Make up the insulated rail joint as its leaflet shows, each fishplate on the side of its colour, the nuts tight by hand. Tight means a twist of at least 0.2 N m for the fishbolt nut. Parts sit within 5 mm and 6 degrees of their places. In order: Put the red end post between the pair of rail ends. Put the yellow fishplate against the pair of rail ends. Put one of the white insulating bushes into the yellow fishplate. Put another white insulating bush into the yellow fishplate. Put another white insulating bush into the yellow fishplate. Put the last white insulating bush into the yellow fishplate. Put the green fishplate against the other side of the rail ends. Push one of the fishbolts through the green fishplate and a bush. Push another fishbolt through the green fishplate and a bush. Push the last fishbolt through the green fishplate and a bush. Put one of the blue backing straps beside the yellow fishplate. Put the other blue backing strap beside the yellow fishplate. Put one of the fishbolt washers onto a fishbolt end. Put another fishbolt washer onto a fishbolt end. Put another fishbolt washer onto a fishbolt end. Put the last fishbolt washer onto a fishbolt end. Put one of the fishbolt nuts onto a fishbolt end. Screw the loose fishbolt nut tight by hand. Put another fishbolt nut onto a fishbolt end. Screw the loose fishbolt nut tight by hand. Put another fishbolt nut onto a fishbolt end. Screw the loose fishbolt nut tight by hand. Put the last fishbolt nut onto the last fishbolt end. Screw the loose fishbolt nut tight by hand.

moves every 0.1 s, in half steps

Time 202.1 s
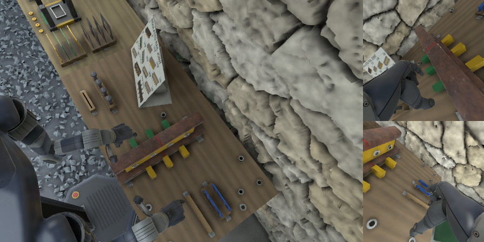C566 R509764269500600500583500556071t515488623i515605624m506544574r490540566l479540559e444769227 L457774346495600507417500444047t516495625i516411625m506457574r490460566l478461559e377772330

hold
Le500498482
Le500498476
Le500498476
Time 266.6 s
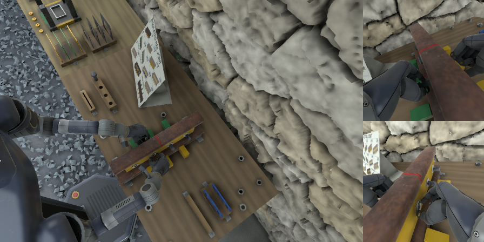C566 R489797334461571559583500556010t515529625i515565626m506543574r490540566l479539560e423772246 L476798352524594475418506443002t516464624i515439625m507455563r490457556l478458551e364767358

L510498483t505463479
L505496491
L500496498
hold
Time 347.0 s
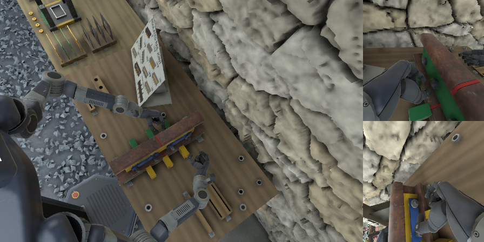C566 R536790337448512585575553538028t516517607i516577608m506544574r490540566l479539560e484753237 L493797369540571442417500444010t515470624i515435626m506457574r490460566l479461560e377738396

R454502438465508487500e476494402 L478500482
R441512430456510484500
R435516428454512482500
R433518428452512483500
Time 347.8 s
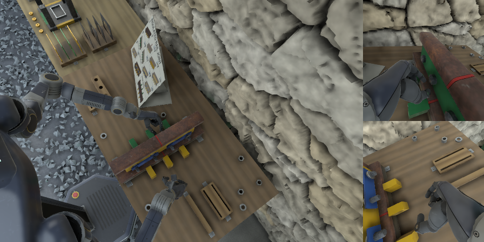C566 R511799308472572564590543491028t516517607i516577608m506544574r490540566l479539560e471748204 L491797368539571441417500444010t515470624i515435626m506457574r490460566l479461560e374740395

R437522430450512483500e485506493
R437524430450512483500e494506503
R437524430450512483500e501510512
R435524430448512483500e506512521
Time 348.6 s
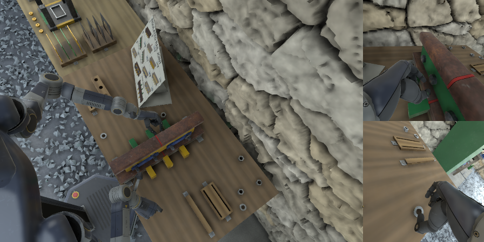C566 R486810277500600504591502458028t516517607i516577608m506544574r490540566l479539560e469753209 L491797368539571441417500444010t515470624i515435626m506457574r490460566l479461560e374740395

R482508478483504496500
hold
hold
R500500498
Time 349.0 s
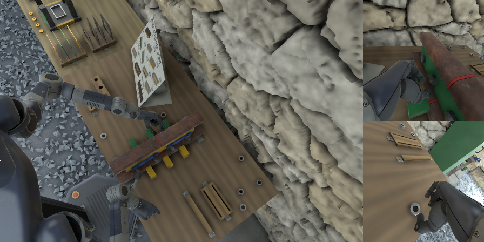C566 R484811274502600497590497456028t516517607i516577608m506544574r490540566l479539560e469754211 L491797368539571441417500444010t515470624i515435626m506457574r490460566l479461560e374740395

hold
hold
R500502500
hold
hold
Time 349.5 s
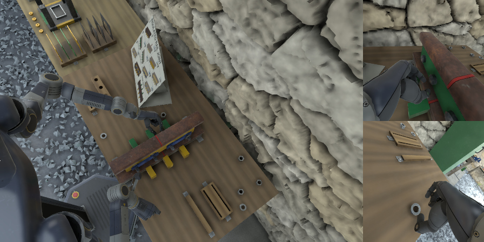C566 R484811275502600497590497456028t516517607i516577608m506544574r490540566l479539560e469754211 L491797368539571441417500444010t515470624i515435626m506457574r490460566l479461560e374740395

R498504500
R496526500
R496546498
R498542498
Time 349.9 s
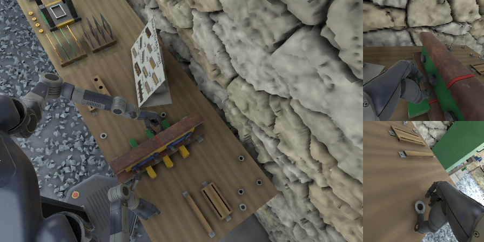C566 R483818275502600497590497456028t516517607i516577608m506544574r490540566l479539560e468755212 L491797368539571441417500444010t515470624i515435626m506457574r490460566l479461560e374740395

R500528498
R498512498
R498502498
hold
Rt500499500
Rt500504500i500496500
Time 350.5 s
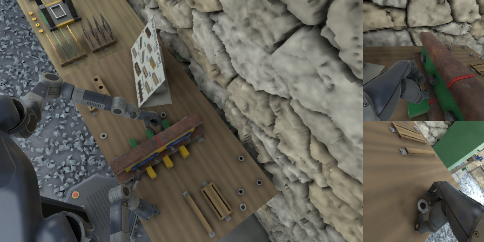C566 R483820275502600497590497456027t516518606i516577608m506544574r490540566l479539560e468755212 L491797368539571441417500444010t515470624i515435626m506457574r490460566l479461560e374740395

Rt501505500i501495500
Ri501495500
Ri501495500
Ri500495500
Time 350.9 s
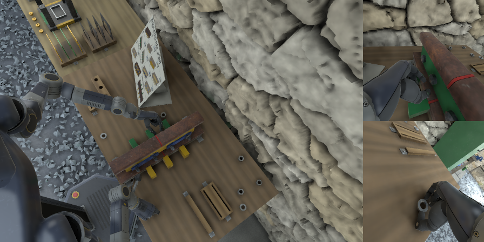C566 R483820275502600497590497456020t517522606i517570608m506544574r490540566l479539560e468755212 L491797368539571441417500444010t515470624i515435626m506457574r490460566l479461560e374740395

Rt500502500i500495500
Rt499497500i500495500
Rt500501500i500498499
Rt501508498i501493497m500500498r500500498l500500498
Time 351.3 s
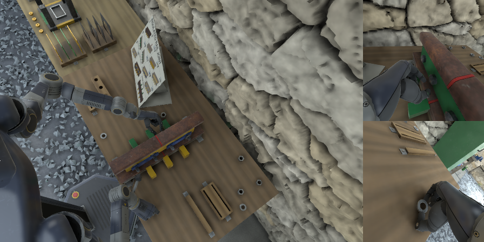C566 R483820275502600497590497456019t516521606i517566608m506544574r490540566l479539560e468755212 L491797368539571441417500444010t515470624i515435626m506457574r490460566l479461560e374740395

Rt502515496i502489494m500500497r500500497
Rt501516495i502487494m500500497r500500497l501500497
Rt501516495i503485493m500500497r500500497
Rm500500497r500500497l501501498
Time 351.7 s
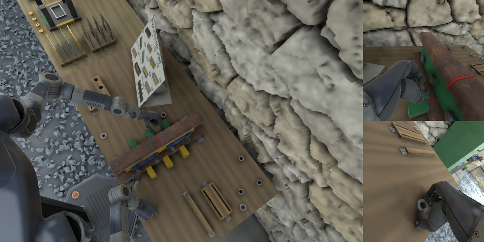C566 R483820275502600497590497456016t517524607i517567608m506544570r490540562l479539556e468755212 L491797368539571441417500444010t515470624i515435626m506457574r490460566l479461560e374740395

R500502498t501516494i503484493m500500497r500500497l501500498
Rm500500497r500500497l500500498
hold
R500500498i503484492m500500497r500501497l500500498
R500496498
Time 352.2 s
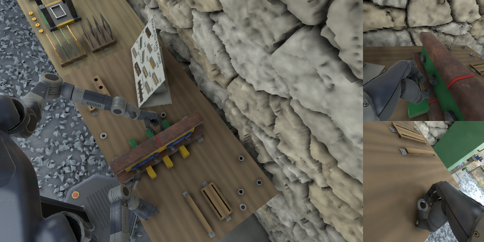C566 R483820275502600497590497456016t517524607i517567608m506544566r490540559l479540554e468755212 L491797368539571441417500444010t515470624i515435626m506457574r490460566l479461560e374740395

R500490498m500500497l500501498
R500484498
R500470500m500501499r499501499l500501499
R507456507504498502500
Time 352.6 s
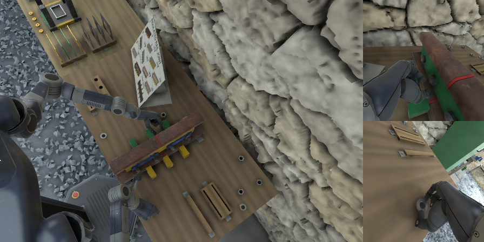C566 R484816275502600497590497456016t518524607i517567608m506544563r490541557l478541552e468755212 L491797368539571441417500444010t515470624i515435626m506457574r490460566l479461560e374740395

R531458529519494506500 L498498498
R559466550533490511500r500502499l500501499
R574472561540488514500
R577474565544488516500
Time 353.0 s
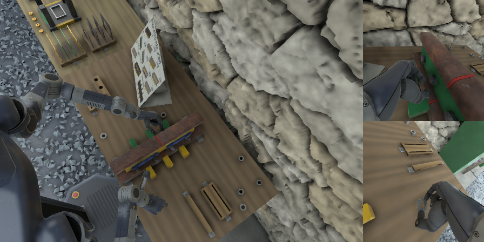C566 R495809285494598517592512463016t518524607i517567608m506545563r490543556l478542551e469752208 L491797368539571441417500444010t515470624i515435626m506457574r490460566l479461560e374740395

R579476565546488516500e509488489
R579476567546488514500e516488496
R577476567544488514500e521490506
R577478567544488516500e528490515
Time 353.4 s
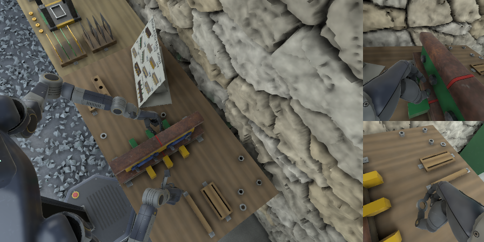C566 R511803301480586547592533479016t518524607i517567608m506545563r490543555l478542551e472749207 L491797368539571441417500444010t515470624i515435626m506457574r490460566l479461560e374740395

R577478569546488516500e534488521
R575480569548488515500e539486528
R561484570548488515500
R541488572550488517500
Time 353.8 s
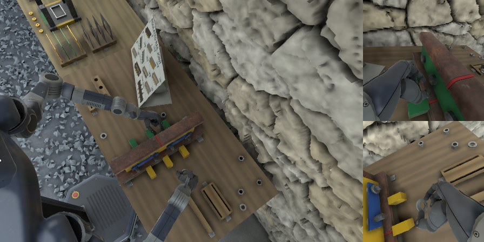C566 R527798317464562570588548502016t517524607i517567608m506545563r490543555l478542551e480747213 L491797368539571441417500444010t515470624i515435626m506457574r490460566l479461560e374740395

R509494573552488517500
R479504570552488517500
R448514567552488517500
R430518563550488517500
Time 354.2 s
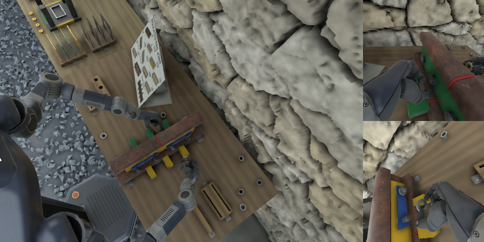C566 R524797333451527583579553530016t517524607i517567608m506545563r490543555l478542551e475757225 L491797368539571441417500444010t515470624i515435626m506457574r490460566l479461560e374740395

R435516551540490514500
R451512535527492509500
R474506519515496505500
R490502505
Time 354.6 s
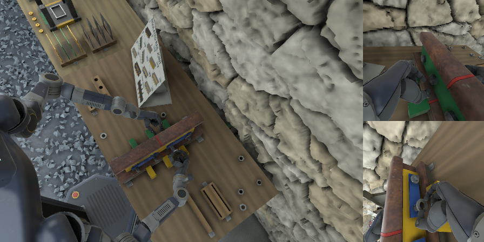C566 R513799342445504583573550546016t517524607i517567608m506545563r490543555l478542551e468763234 L491797368539571441417500444010t515470624i515435626m506457574r490460566l479461560e374740395

hold
hold
R494500503500502500500 L503500492
R492502505502502500500 L507502485
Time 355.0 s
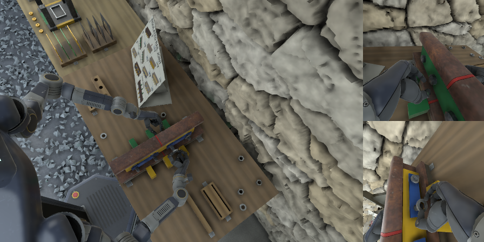C566 R513799342445504584573550546016t517524607i517567608m506545563r490543555l478542551e467764235 L491797368539571441417500444010t515470624i515435626m506457574r490460566l479461560e374741395

R493502507 L508502483
R495502507 L508500483
R494502505 L505500489
R492500505t500516493i503484493
